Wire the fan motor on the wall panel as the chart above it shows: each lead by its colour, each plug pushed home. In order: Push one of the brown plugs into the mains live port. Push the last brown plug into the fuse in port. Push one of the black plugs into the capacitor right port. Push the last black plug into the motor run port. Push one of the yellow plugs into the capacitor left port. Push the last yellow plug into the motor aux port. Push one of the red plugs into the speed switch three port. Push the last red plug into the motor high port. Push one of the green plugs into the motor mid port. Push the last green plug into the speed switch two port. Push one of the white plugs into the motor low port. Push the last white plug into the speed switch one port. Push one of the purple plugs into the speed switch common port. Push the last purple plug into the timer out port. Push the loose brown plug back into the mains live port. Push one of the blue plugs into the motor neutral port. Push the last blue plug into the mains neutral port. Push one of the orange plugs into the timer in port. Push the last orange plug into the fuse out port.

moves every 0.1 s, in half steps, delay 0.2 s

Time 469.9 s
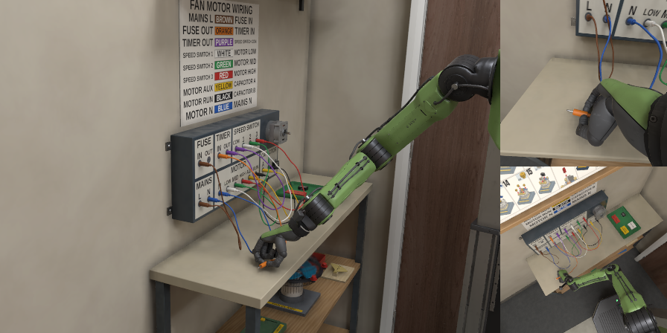C513 R512646583472589463425503566000t518536605i519557606m506544567r490540560e592574632

R499488497m500501498
Rt500503499i501497499r499501499
Rr499501499
hold
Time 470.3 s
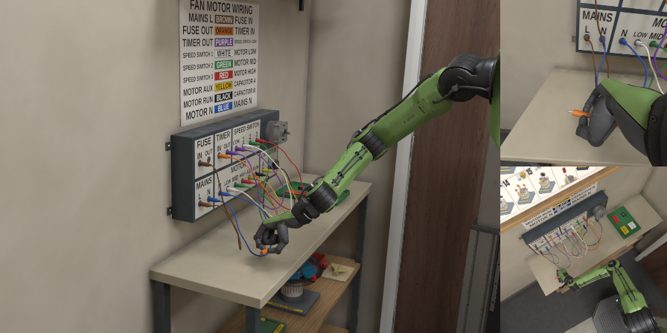C513 R512639583469588465424499565001t518535606i519557607m506544564r490541558e590571635

hold
hold
R500504496
hold
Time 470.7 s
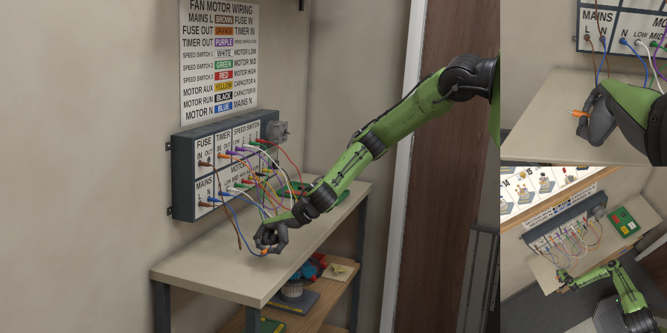C513 R512639583469588465424499565001t518535606i519557607m506544564r489542557e590571635

hold
hold
R506498494497514498500
R514490488494530499500
